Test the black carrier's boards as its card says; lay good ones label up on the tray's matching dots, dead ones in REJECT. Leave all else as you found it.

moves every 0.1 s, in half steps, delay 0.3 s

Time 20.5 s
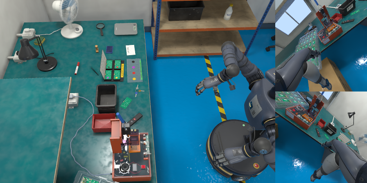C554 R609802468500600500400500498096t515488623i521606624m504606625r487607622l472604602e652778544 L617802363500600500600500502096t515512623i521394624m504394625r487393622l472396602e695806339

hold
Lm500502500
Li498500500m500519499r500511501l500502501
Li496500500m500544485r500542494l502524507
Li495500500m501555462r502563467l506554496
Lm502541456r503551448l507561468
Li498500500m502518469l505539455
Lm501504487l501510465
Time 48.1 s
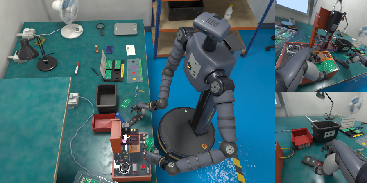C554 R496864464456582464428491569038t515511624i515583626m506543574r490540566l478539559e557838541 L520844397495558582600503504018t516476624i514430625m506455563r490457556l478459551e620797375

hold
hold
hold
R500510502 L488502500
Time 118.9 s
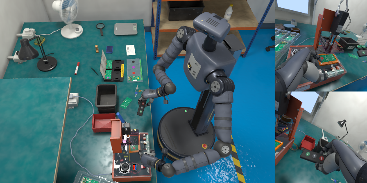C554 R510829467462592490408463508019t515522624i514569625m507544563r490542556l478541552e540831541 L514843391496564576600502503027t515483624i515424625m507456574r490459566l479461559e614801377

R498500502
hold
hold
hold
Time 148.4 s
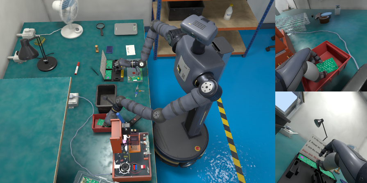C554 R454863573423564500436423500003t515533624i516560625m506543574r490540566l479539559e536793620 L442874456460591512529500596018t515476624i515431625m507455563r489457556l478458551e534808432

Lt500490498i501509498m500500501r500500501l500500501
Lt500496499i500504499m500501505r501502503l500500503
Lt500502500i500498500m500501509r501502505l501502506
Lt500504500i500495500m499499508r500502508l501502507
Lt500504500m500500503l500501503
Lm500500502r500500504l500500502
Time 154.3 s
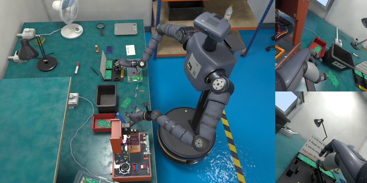C554 R455863573423564500436423500003t515533624i516560625m506543574r490540566l479539559e548800620 L492841463468544584587478544027t515482624i515425626m506456574r490460566l479461559e589802383

L539488499524526515500
L536490501522526514500
L534490502520524514500
L526494501515518509500
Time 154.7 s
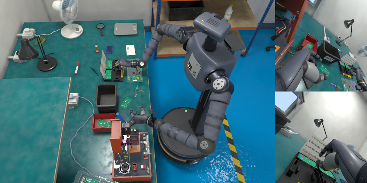C554 R455863573423564500436423500003t515533624i516560625m506543574r490540566l479539559e548800620 L501839463482526595596482523027t515482624i515425626m506456574r490460566l479461559e593797379

L516496501511512506500
L508496500
Le504504501
hold
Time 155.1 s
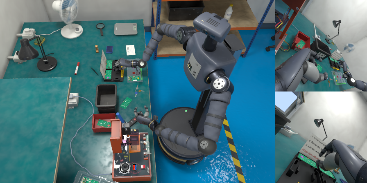C554 R455863573423564500436423500003t515533624i516560625m506543574r490540566l479539559e548800620 L507837463494514599599488508027t515482624i515425626m506456574r490460566l479461559e593794377

hold
R494510499
R486522499
R478536500
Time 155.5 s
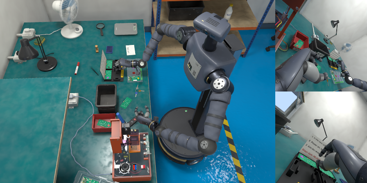C554 R455863573423564500436423500003t515533624i516560625m506543574r490540566l479539559e548800620 L507836463495513599599488507027t515482624i515425626m506456574r490460566l479461559e593795378

R474544499
R472544499500498500500
R472536499
R473520501
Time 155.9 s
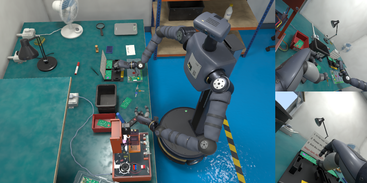C554 R451870573423564500436423500003t515533624i516560625m506543574r490540566l479539559e547806615 L507836463494513599599488507027t515482624i515425626m506456574r490460566l479461559e593795378

R478508500
R480500500
R484500501
R490500500t500498500
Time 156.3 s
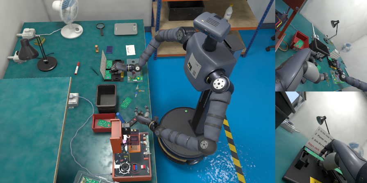C554 R445875573423564500436423499002t515534624i516560625m506543574r490540566l479539559e545810610 L507836463494513599599488507027t515482624i515425626m506456574r490460566l479461559e593795378

R496500499
hold
hold
Rt500503501i500497501
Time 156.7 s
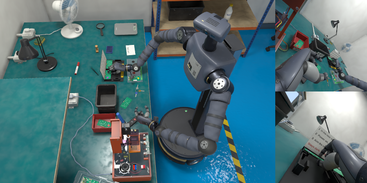C554 R443875573423564500436423499003t515534624i516560625m506543574r490540566l479539559e544811609 L507836463494513599599488507027t515482624i515425626m506456574r490460566l479461559e593795378

hold
Rt500504500i501496500
Rt500506500i501493500
Rt500506500
Rt500503500i500497500
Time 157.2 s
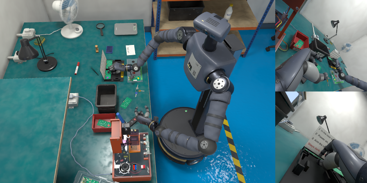C554 R443875573423564500436423499000t515537625i516557626m506543574r490540566l479539559e544811609 L507836463494513599599488507027t515482624i515425626m506456574r490460566l479461559e593795378

Rt500504498i501494498r500500499
Rt501508496i502490496m500500497r500500497l500500498
Rt501511495i502486494
Rm500500497r500500497l501500497
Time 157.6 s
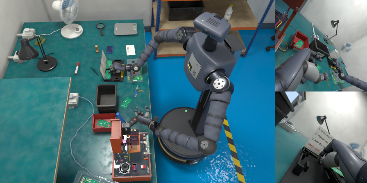C554 R443875573423564500436423499000t515539625i516555627m506543574r490540566l479539559e544811609 L507836463494513599599488507027t515482624i515425626m506456574r490460566l479461559e593795378

R502494500i502488495m500500497r500500497
R502482500t501509497m500500497r500500497l501501498
R500466500m500500497r500500497l500500498
R500452502
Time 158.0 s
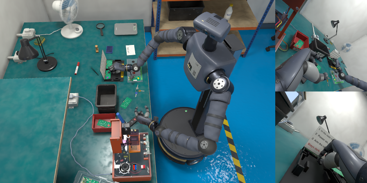C554 R443874573423564500436423499000t515541624i516554626m506543570r490540562l479539556e544810609 L507836463494513599599488507027t515482624i515425626m506456574r490460566l479461559e593795378

R512450492m500500497r500501497l500500498
R535454476503498505500
R559466460507496507500m500500497r500501498l500501498e512482521
R575476447508494512500e514494513
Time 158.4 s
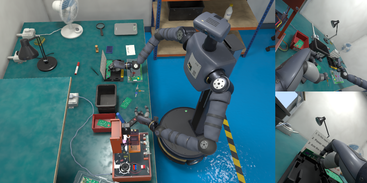C554 R444866573423564500436423499000t515541623i516553625m506544567r490540559l479540554e545805614 L507836463494513599599488507027t515482624i515425626m506456574r490460566l479461559e593795378

R585486439508494512500m500501498r500501498l500501498
R587488437508494512500
R584486435508494514500
R582486432510494514500m500501499r499502499l500501500
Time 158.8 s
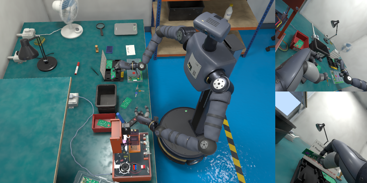C554 R459860562419559500441419493000t515541623i516553625m506544564r490541557l478541552e548804617 L507836463494513599599488507027t515482624i515425626m506456574r490460566l479461559e593795378

R577486427511494514500
R572486422511494514500
R567484417511492516500e510540467
R561484414511492516500e505540462
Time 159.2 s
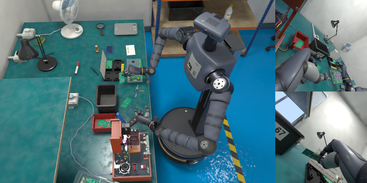C554 R476856548414550501450415484000t515541623i516553625m506545563r490543556l478542551e553810615 L507836463494513599599488507027t515482624i515425626m506456574r490460566l479461559e593795378

R552482410513492517500
R547482405513490517500
R543482404513490519500
R541482404513490519500
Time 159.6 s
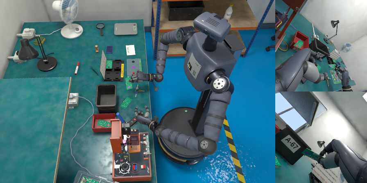C554 R488853532409541500460412476000t515541623i516553625m506546563r490543556l478542551e555816610 L507836463494513599599488507027t515482624i515425626m506456574r490460566l479461559e593795378

R541482404513490519500
R539482404515492519500e498534436
R539482404515492517500e494530434
R539482404513490517500
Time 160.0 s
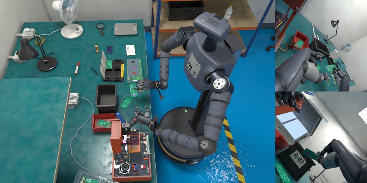C554 R498848509404527497476410463000t515541623i516553625m506546563r490543556l478542551e557828595 L507836463494513599599488507027t515482624i515425626m506456574r490460566l479461559e593795378

R539482406513490517500
R538482410513492517500
R530484426510492514500
R522490449506494509500
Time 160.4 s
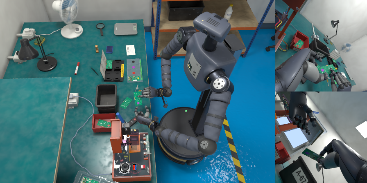C554 R506844488401515494490412453000t515541623i516553625m506546563r490543556l478542551e556834581 L507836463494513599599488507027t515482624i515425626m506456574r490460566l479461559e593794378

R511494474505496505500 L500500502
R504498489
R500500498
hold
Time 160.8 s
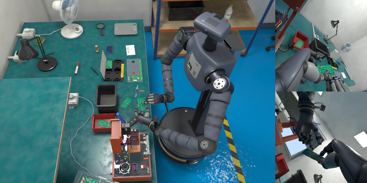C554 R511841476401508491498415448000t515541623i516553625m506546563r490543556l478542551e557837572 L507836463494513599599488507027t515482624i515425626m506456574r490460566l479461559e593795378

hold
L503510507504500501500
L504522513508500500500
L504530519510500500500
L504530521510498500500
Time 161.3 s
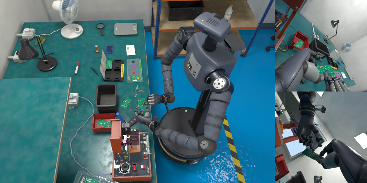C554 R511841475401508490499415447000t515541623i516553625m506546563r490543556l478542551e556837572 L507837463494513599599488507027t515482624i515425626m506456574r490460566l479461559e593796378

L503522517508498500500
L502514511
hold
L502502502
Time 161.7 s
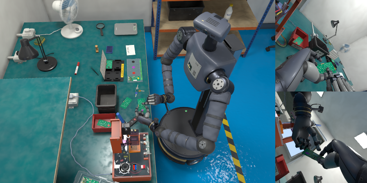C554 R511841475401508490499415447000t515541623i516553625m506546563r490543556l478542551e556837572 L508842467494506600599487507027t515482624i515425626m506456574r490460566l479461559e593803382

hold
hold
Lt500495500i500505500
Lt500487500i500513500
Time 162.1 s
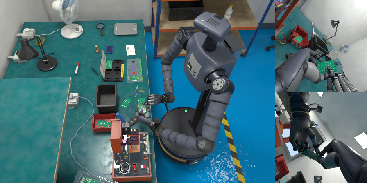C554 R511841475401508490499415447000t515541623i516553625m506546563r490543556l478542551e556837572 L508844468494505600599487507027t515482624i515425626m506456574r490460566l479461559e593803383

hold
Lt500495499i501505499
Lt501489497i502512496m500500497r500499498l500499498
Lt501480494i503520493r500500497l501500497
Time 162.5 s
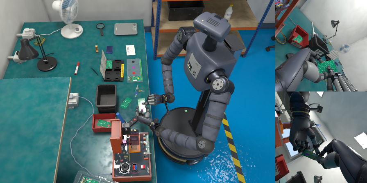C554 R511841475401508490499415447000t515541623i516553625m506546563r490543556l478542551e556837572 L508844468494505600599487507018t515476625i515430626m506456574r490460566l479461559e593803383

Lt502478494i503522493m500500497r500500497l501500497
Lm500500497r500500497l501500498
Lt502478493m500500497r500500497l500500498
Lt501486496i502514496m500500497r500500497l500500498
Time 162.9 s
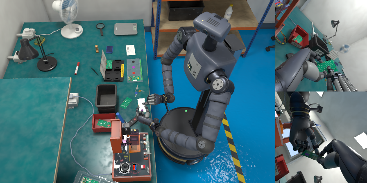C554 R511841475401508490499415447000t515541623i516553625m506546563r490543556l478542551e556837572 L508844468494505600599487507018t515476625i515431626m507456572r490460564l479461557e593803383

Lt500489497i501512497m500500497r500500497l500500498
Rt502506498i501492497 Lm500500497r500499497l500499498
Rt501502499i501497499 Lm500500497l500499498
R502500500t500499500i500501500 Lm500500497r500499498l500499498
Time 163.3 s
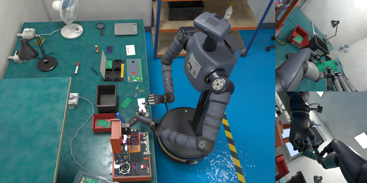C554 R511841475401508490499415447000t515541623i516553625m506546563r490543556l478542551e556837572 L508844468494505600599487507018t516476625i516431626m507456569r490460561l479461555e593803383

Rt500498500i500502500
Rt500497500i499503500 Lm500499498r500499498l500499499
Rt500496500i499504500
Rt500487501i499513500m500498504r500498504l501498503
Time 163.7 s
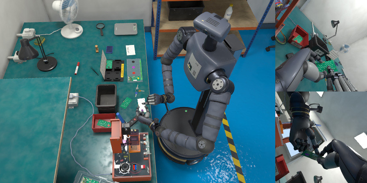C554 R511841475401508490499415447000t515540624i517554625m506546563r490543556l478542551e556837572 L508844468494505600599487507018t515477624i515431626m507456564r490459558l478459552e593803383

Rt500479501i499520500m500499504r500499504l500499503 Lr499498499
Rt500477500i499523500m500500505r500498507l501498505
Rt500484500m500500503r500500504l500499503
Rm500500506r500500504
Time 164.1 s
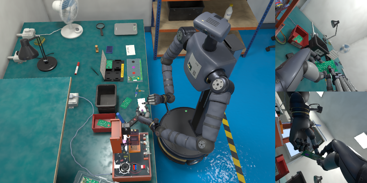C554 R511841475401508490499415447007t515531624i516563625m506544565r490542558l478541553e556837572 L508844468494505600599487507019t515477624i515431626m507455563r490458556l478459551e593803383

Rr500500502l500500502
Rm500499504r500500502
Rt500499500r500500502
Rl501500501
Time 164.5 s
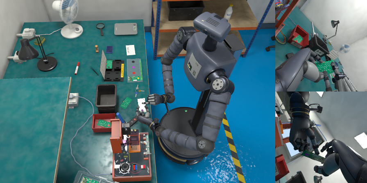C554 R511841475401508490499415447036t515512624i515582625m506544570r490541563l478540556e556837572 L508844468494505600599487507019t515477624i515431626m507455563r490457556l478459551e593803383

Rm500500501r500499501l501500501
R504498501
R516498501l500500501
R532496502
R548494503
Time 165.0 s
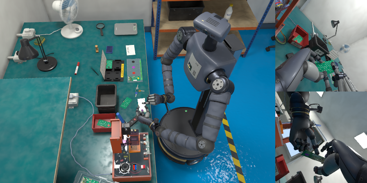C554 R511841475401508490499415447037t515511624i515582625m506543574r490541566l479539559e557837572 L508844468494505600599487507019t515477624i515431626m507455563r490457556l478459551e593803383

R560492505 L500500498
R554494504 L505498487496500501500
R542496502498500500500 L512498472489500502500
R528498501494502497500 L523496445483502505500
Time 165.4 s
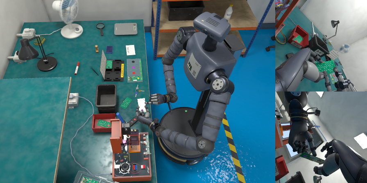C554 R519840476401508490499415447037t515511624i515582625m506543574r490540566l478539559e561838573 L508844468494505600599487507019t515477624i515431626m507455563r490457556l478459551e593803383

R518502499489506492500 L531494423477502506500
R503508494483508484500 L536492407470502506500t501487497i502513496
R488512489476510479500 L539492404468504506500t501486497i502514496
R478514490472512476500 L535492401470504506500t501483496i502517495
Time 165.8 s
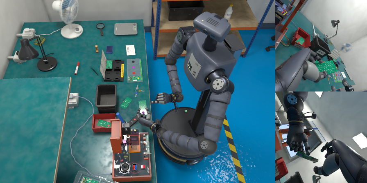C554 R527839477401509491497414450037t515511624i515582625m506543574r490540566l478539559e566839572 L512843460494514599599491507019t515477624i515431626m507455563r490457556l478459551e598795377

R474514489472512476500 L529494400472504507500t502481495i502519495
R473514491472512476500 L522496398475504505500t502479494i503520494
R475514491472512476500 L512498396477504504500i503520494
R477514492472512474500e509504465 L502502394481502502500t501487497i501513497l500499499
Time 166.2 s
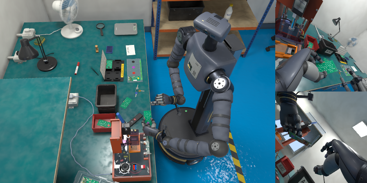C554 R525843475403523496480408467037t515511624i515582625m506543574r490540566l478539559e570841564 L519843439494536593600497507019t515477624i515431625m507455563r490457556l478459551e608781369

R475514491474512475500 L496504395483502503500
R475514491474512477500 L493504399485502501500
R475514491472512476500 L491502409487502502500
R475514491472512476500 L494502434492500500500
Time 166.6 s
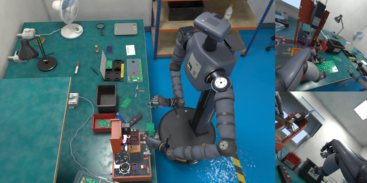C554 R519846473408540498461409489037t515511624i515582625m506543574r490540566l478539559e572842557 L521843416495550587600501505019t515477624i515431626m507455563r490457556l478458551e611775368

R475514491472512476500 L496502458494500501500
R475514493472512476500 L498500481
R475516493472512476500
R475516493474512477500e484496477 L500500500
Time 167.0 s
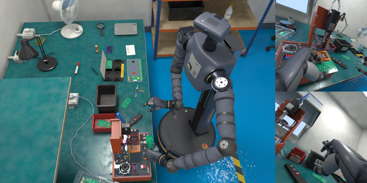C554 R514850471416554496446417511037t515511624i515582625m506543574r490540566l478539559e574842550 L520844399495556582600502504019t515477624i515431626m507455563r490457556l478458550e610774367

R475514493474512477500e461494480
R473514493472512476500e460494484
R473516495472512474500e466494485
R473516493472512474500e463492489
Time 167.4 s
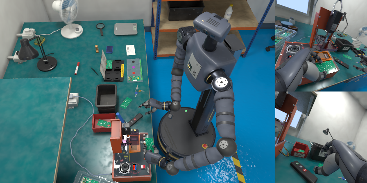C554 R509854469426566490434432532037t515511624i515582625m506543574r490540566l478539559e572841545 L520844397495557582600503504019t515477624i515431626m507455563r490457556l478458550e610774368

R475514493472512476500e459492490
R474516495474512477500e473494491
R473516495474512477500e479494494
R474516495472512476500e476492495
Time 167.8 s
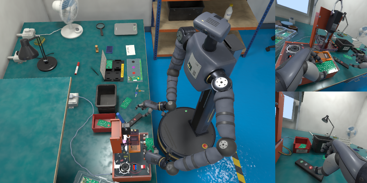C554 R504858467438576481428453551037t515511624i515582625m506543574r490540566l478539559e564840543 L520844397495557582600503504019t515477624i515431626m507455563r490457556l478458550e610774367

R474516495472512476500e482494497
R474516495474510477500e484496497
R477514494476510479500e478494500
R482512497483508484500e482494501
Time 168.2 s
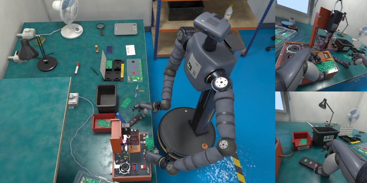C554 R499862465449581470427477564037t515511624i515582625m506543574r490540566l478539559e559838541 L520844397495557582600503504019t515477624i515431626m507455563r490457556l478458550e610774368

R490508500490504490500
R496502501495502495500
R498500500
hold
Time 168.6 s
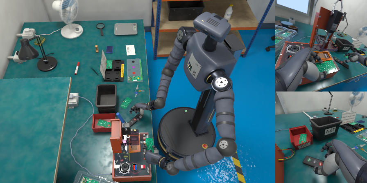C554 R495865464458582461430498571037t515511624i515582625m506543574r490540566l478539559e556837541 L520844397495557582600503504019t515477624i515431626m507455563r490457556l478458550e610774368

R500500500
R500502500 L498500500
R502510500 L488502500
R502522500 L471504501
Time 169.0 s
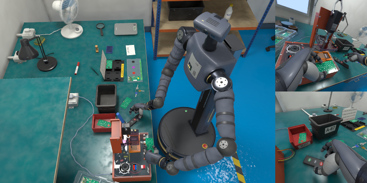C554 R494865464459582460430500571037t515511624i515582625m506543574r490540566l478539559e556837541 L520844397495557582600503504019t515477624i515431626m507455563r490457556l478458550e610774368

R500534500500498500500 L445508500500500498500
R500540498 L423512499501502496500
R500538500 L413516506499502496500
R500530500 L420518515497500495500t501486497i502514496
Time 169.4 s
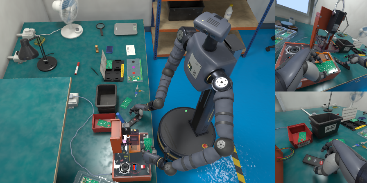C554 R495869464459582460430500571037t515511624i515582625m506543574r490540566l478539559e557838541 L514845397495557582600502504019t515477624i515431626m507455563r490457556l478458550e604775369

R502522500 L444516528497500495500t501483496i502517495
R502518500 L470514539495500493500t502481495i503519494
R502510500 L487514538493500493500t502479494i503520494
L490514531491500494500t501487497i502513497
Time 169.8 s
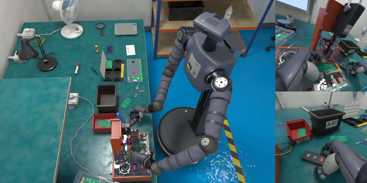C554 R494876464459582460429500571037t515511624i515582625m506543574r490540566l478539559e558838541 L498849400499558581600498503019t515477624i515431625m507455563r490457556l478458550e587780374

L495514517490500498500t501488497i502511497
L497510506492500500500
L500506500494500501500
L496502499
